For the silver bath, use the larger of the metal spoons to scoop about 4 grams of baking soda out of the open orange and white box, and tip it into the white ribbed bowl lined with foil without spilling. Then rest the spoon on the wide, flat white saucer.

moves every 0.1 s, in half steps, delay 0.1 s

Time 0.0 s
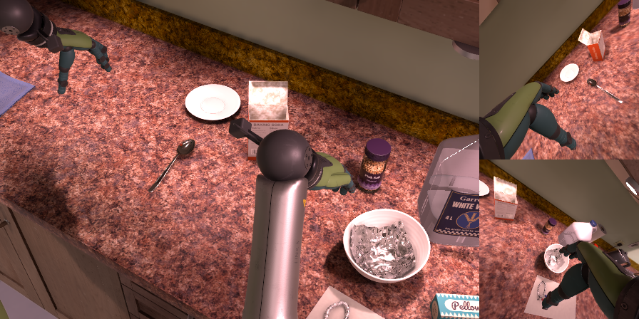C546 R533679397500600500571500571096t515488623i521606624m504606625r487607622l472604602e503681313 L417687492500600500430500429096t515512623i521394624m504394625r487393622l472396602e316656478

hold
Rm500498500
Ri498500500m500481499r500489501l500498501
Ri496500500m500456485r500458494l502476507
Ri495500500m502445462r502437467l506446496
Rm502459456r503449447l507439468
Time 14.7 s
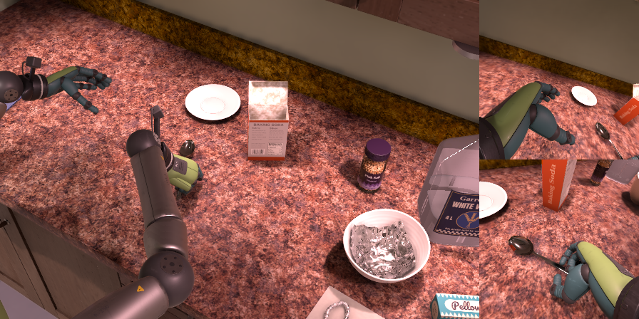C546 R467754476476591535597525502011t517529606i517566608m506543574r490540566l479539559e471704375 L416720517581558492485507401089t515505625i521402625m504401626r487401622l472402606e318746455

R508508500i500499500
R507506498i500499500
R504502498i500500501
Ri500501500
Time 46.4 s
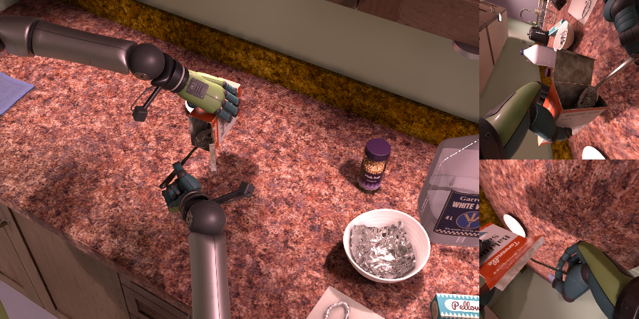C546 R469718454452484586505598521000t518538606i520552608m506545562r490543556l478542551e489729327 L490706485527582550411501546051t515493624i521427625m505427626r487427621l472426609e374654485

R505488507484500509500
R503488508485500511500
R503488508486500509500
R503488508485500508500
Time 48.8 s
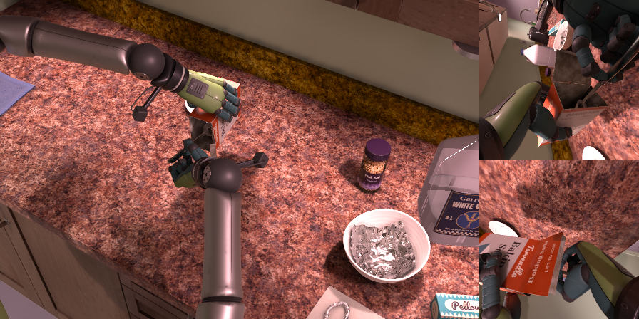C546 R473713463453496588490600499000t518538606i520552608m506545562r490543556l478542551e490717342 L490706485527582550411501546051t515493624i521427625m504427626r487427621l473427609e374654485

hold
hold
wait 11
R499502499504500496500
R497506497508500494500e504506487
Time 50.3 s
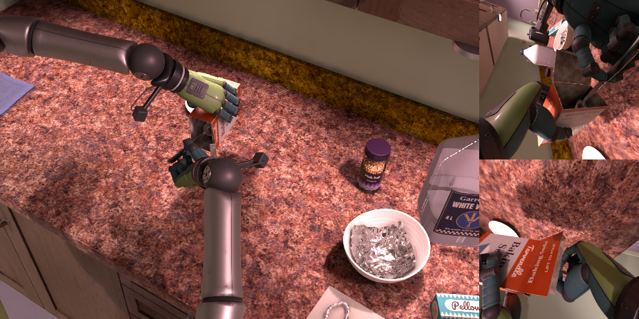C546 R473713463453496588490600499000t518538606i520552608m506545562r490543556l478542551e490717342 L490706485527582550411501546051t515493624i521427625m503427626r487427621l473427609e374654485

R498508496511500494500
R498506496512500492500
R498506496512500492500 Lt497476497m501507498r501502500
R498506496512500492500
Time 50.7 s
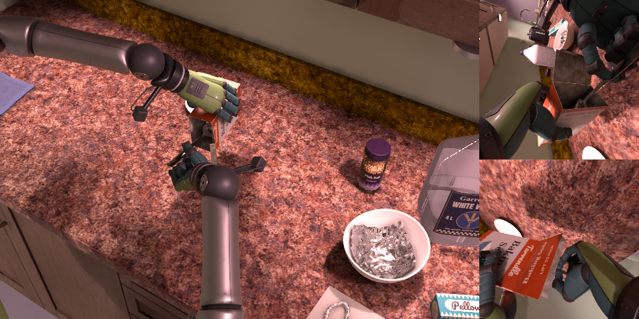C546 R473714463453492588496600507000t518538606i520552608m506545562r490543556l478542551e490720339 L490706485527582550411501547051t515493624i521427625m503427626r487427621l473427609e374654485

R498508496512500492500
R498506496514500491500
R498506496514500491500
R497508495512500492500
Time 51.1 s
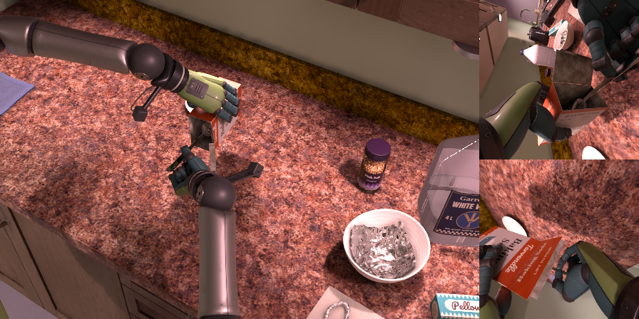C546 R472715462452487587502599516000t518538606i520552608m506545562r490543556l478542551e490723336 L490706485527582550411501546051t514493624i521428625m504427626r488426622l473427609e374654485

R497510495514500491500
R498512493515500492500 Lt500476497r500503500l500501500
R498514493516500491500
R497516492518502489500
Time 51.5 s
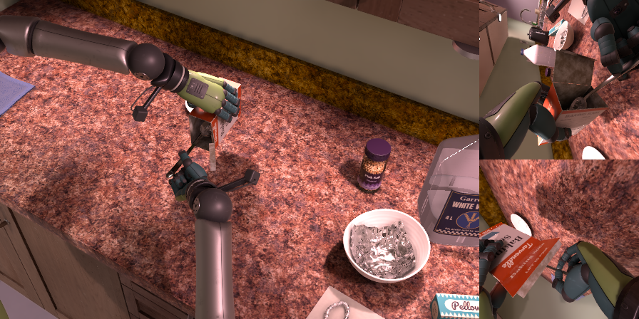C546 R472717460451481585508596526000t518538606i520552608m506545562r490543556l478542551e488728332 L490706485527582550411501546051t514493624i521428625m504427626r488427622l473427609e374654485

R497516492518500489500
R497516492518500489500
R498516490518500489500
R494516486516500491500
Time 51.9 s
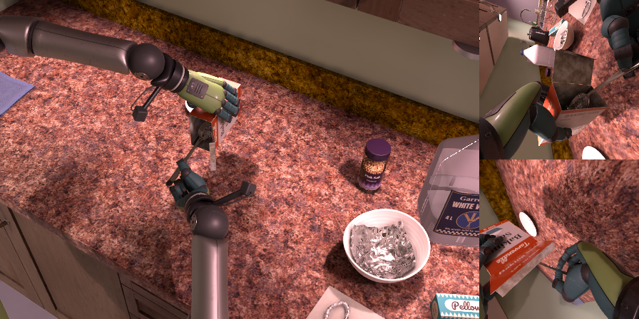C546 R471721459449475582516591538000t518538606i520552608m506545562r490543556l478542551e486734328 L490706485527582550411501546051t514493624i521428625m504427626r488427622l473427609e374654485

R487514475512500492500
R482514463508500494500
R484510464507500495500e498510460
R487506472
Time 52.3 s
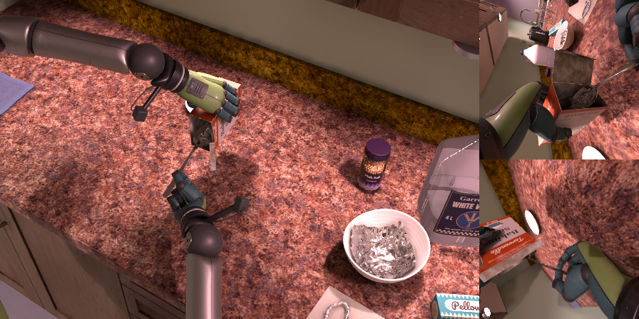C546 R468724453447470580521586546000t518538606i520552608m506545562r490543556l478542551e483739321 L490706485527582550411501546051t514493624i521428625m504427626r488427622l473427609e374654485

hold
R497502495
R499500499
Lt501475498r500504499
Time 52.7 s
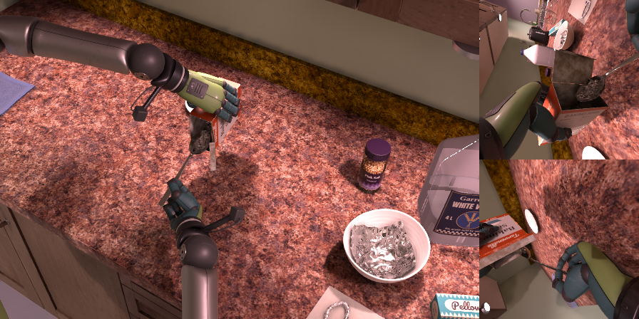C546 R467725449447469579522585548000t518538606i520552608m506545562r490543556l478542551e483740317 L490706485527582550411501546051t514493624i521428625m504427626r488427622l473427609e374654485

Rt502510494i501491494
hold
hold
hold
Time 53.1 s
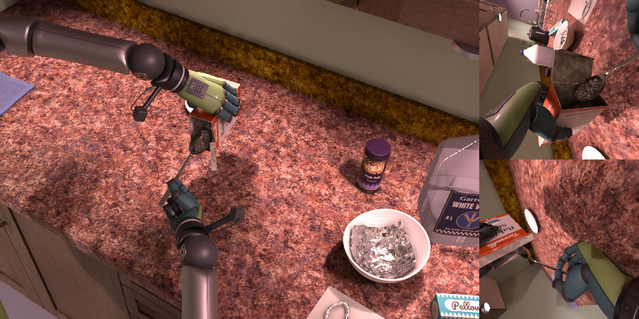C546 R467725449447469579522585548000t518538606i520552608m506545562r490543556l478542551e483740317 L490706485527582550411501546051t515493625i521428625m504427626r488427622l473427609e374654485

hold
hold
hold
R495496490497500500500
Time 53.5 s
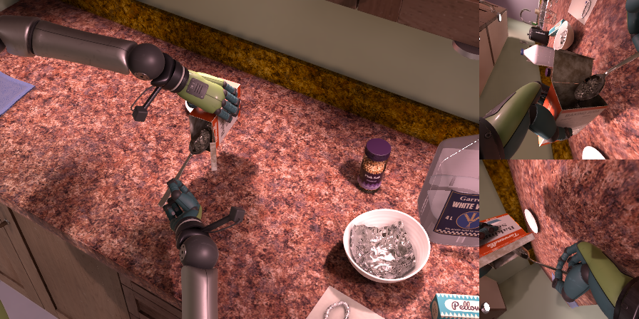C546 R467725449447469579522585548000t518538606i520552608m506545562r490543556l478542551e483740317 L490706485527582550411501546051t515493625i521428625m504427626r488427622l473427609e374654485

R490490481496500502500
R487486475492502503500
R486486471490500505500
R487484470492500503500
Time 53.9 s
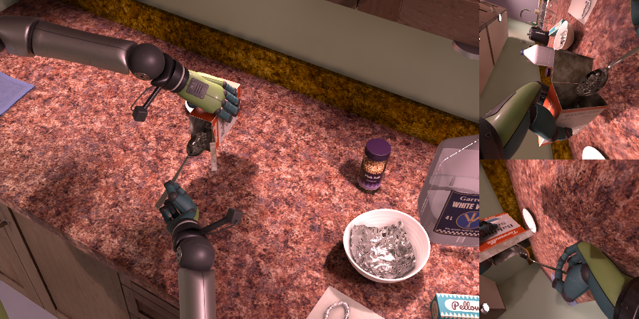C546 R465723446448471580521587545000t518538606i520552608m506545562r490543556l478542551e484739315 L490706485527582550411501547051t515493625i521428625m504427626r488427622l473427609e374654485

R491482468492500503500
R497484468492502503500
R505486467492502503500 Lt499475497r500503500
R518490468492502503500 L503502503496494496500
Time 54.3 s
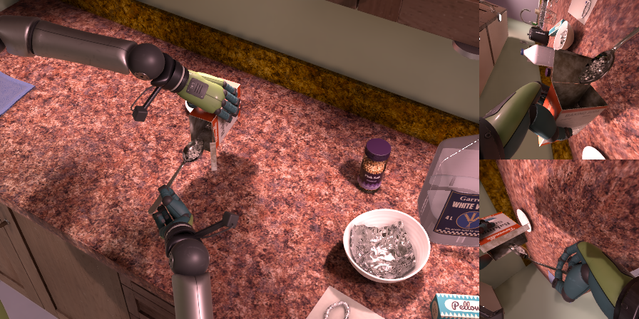C546 R463720440449475582519590539000t518538606i520552608m506545562r490543556l478542551e486737310 L490706485527582550411501546051t515493625i521428625m504427626r488427622l473427609e374654485

R531492471495504503500 L506504505490488493500
R543496476497506503500 L510506509482484490500
R550500480499506501500 L513506509479482487500
R553502483500506500500 L512510511478480486500
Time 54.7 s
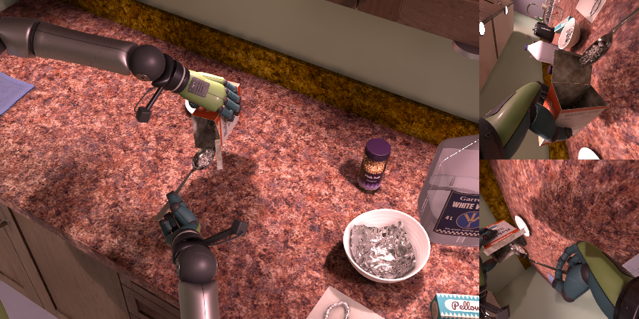C546 R469718433453478585517593534000t518538606i520552608m506545562r490543556l478542551e488734304 L492707486527585546408508539051t515493625i521428625m504427626r488427622l473427609e374656485

R554502482500506500500 L512508511478480486500
R553502483499506501500 L512508511478480486500
R553502483499508501500 L513508512478480486500
R553502483500508500500 L513510512478480486500e502516504
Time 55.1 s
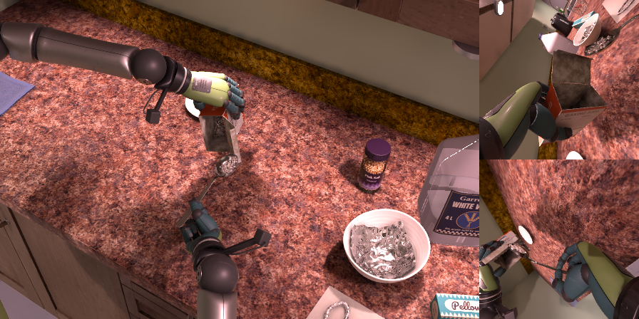C546 R481719429457478587518593532000t518538606i520552608m506545562r490543556l478542551e488732299 L495710488530588535405523523051t515493625i521428625m504427626r488427622l473427609e374660487

R553502483500508500500 L512510511478480486500e502516504
R553500483499508501500 L513510509477480484500e500522506
R553502483499506501500 L512510511477478484500
R553502483500506500500 L512510511478480486500
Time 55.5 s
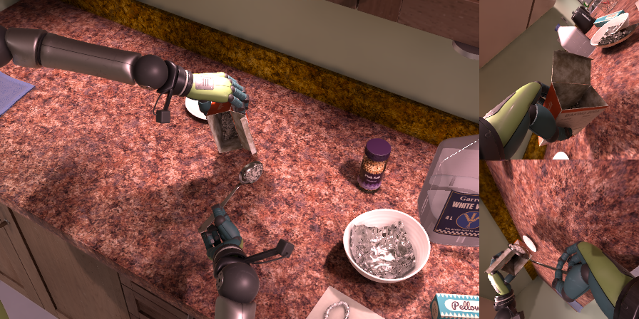C546 R493719426462479590519593530000t518538606i520552608m506545562r490543556l478542551e489730295 L498712490536590525407536503051t515493625i521428625m504427626r488427622l473427609e374664488

R553502483500506500500e504488487 L512510511478480486500
R552502485499508501500 L512508511478480486500
R553502483499508501500 L511510512478478486500
R553502483499506501500 L512510511475478486500
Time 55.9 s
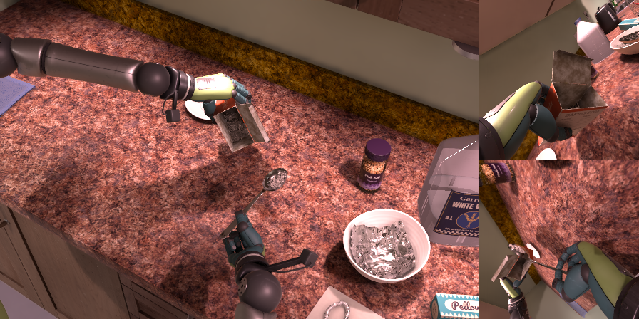C546 R505719422467479592520594529000t518538606i520552608m506545562r490543556l478542551e489728293 L501714492542589516412544482051t515493625i521428625m504427626r488427622l473427609e375671489

R553502483500506500500 L513510509475480486500
R553500483500508500500 L512510511478480486500
R553502483499508501500 L512510511478480486500
R552502485499508501500 L512510511478480486500
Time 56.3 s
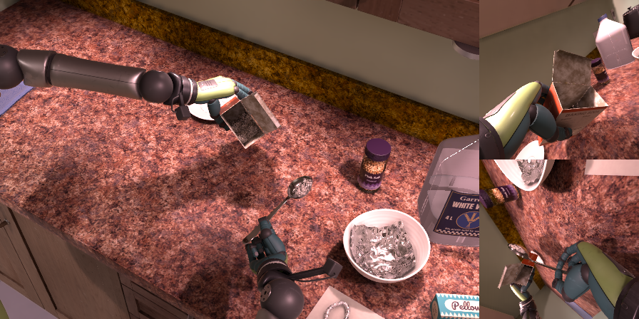C546 R516720418472479594521594527000t518538606i520552608m506545562r490543556l478542551e490727292 L503717494550587507422548461051t515493625i521428625m504427626r488427622l473427609e376679490

R554502484500508500500 L513512509478480486500
R553500483500506500500 L512512508478480486500
R553500483499506501500 L510512509478480486500e508528497
R553500483499508501500 L510512509477478484500t498475497r500504499
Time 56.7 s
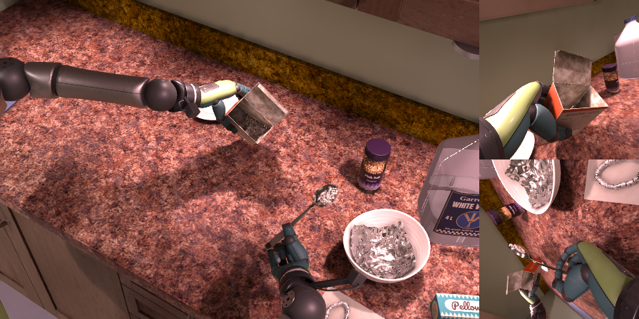C546 R528720415477480595522594525000t518538606i520552608m506545562r490543556l478542551e490726292 L507719496558582501434548442051t515493625i521428625m504427626r488427622l473427609e377687489

R552502485500508500500 L510510509475478486500
R552502485500506500500 L512512508477480487500
R552502485499506501500 L513512509478480486500
R553502483499508501500 L513512509478480486500
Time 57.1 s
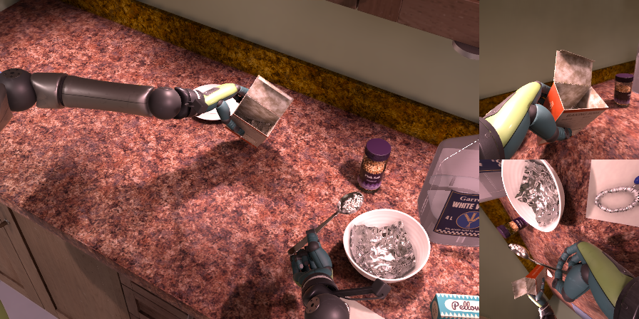C546 R540721411481480596522595524000t518538606i520552608m506545562r490543556l478542551e491725293 L509721498566575497449542425051t514493624i521428625m504427626r487427622l473427609e380694488

R553502483499508501500 L512510508478480486500
R546502485500506500500 L510510509478480486500
R540500488500506500500 L512514508477480484500
R535500491 L512514508477480484500t501475497i500513497m500506498e518522489
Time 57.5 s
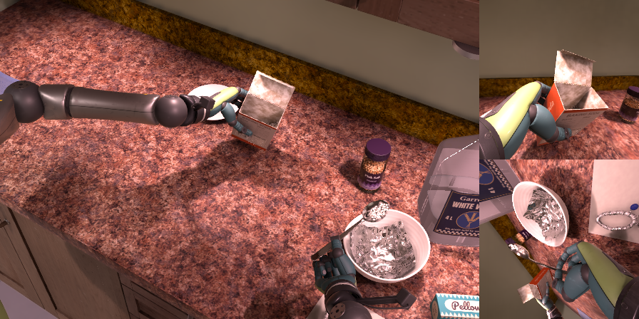C546 R551721408486481597523595522000t518538606i520552608m506545562r490543556l478542551e493723296 L512724499575566496466533412051t514493624i521428625m504427626r487427622l473427609e383701486

R529500491499504501500 L512512508477478487500
R522500493 L512510508477478487500
R517500493500504500500 L512512508478480486500
L512512508478480486500
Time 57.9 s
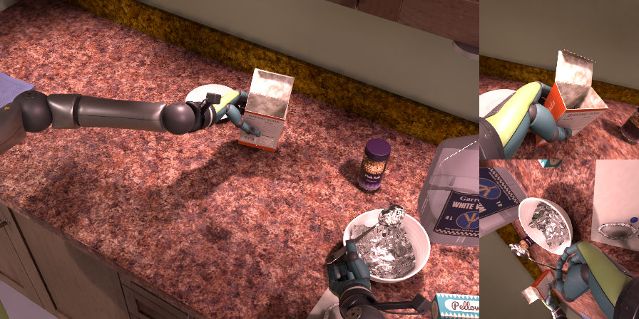C546 R558721406489481598522595521000t518538606i520552608m506545562r490543556l478542551e494722298 L515726501582558497484519403051t514493624i521428625m504428625r487428622l473427609e387706483

L512512508478482486500
L509508505482486490500
R500500500 L504506504488490492500
L503502500
